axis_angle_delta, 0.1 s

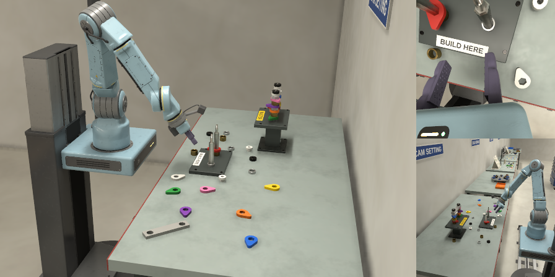R 429 -156 114, 53 22 -82, 39 -92 0, 50. Base. Camera 790 -1773 783, -17 91 -37, 98 20 2

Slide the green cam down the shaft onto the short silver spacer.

position: -0.4 -5.3 -0.2; rotation: 0.00 0.00 1.00 3.5
